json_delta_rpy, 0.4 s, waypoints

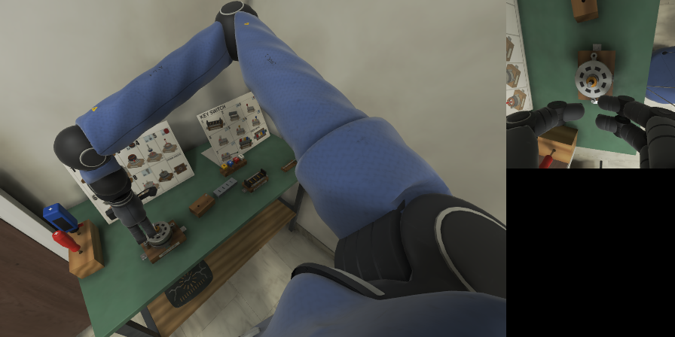R 623 17 158, 15 2 -99, -99 -5 -15, 16, tips 0 -20 159, 15 19 160, -15 18 160. Base. Camera 122 -54 756, 57 -45 -69, -62 -79 0

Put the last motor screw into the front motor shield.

{"arm": {"position": {"x": -6.6, "y": -73.1, "z": -2.7}, "rotation": {"roll": -7.1, "pitch": -13.6, "yaw": 25.1}, "thumb": {"thumb_x": 0.0, "thumb_y": 0.6, "thumb_z": 0.1}, "index": {"index_x": 0.0, "index_y": 0.1, "index_z": 0.0}, "middle": {"middle_x": 0.0, "middle_y": 0.1, "middle_z": -0.1}}}
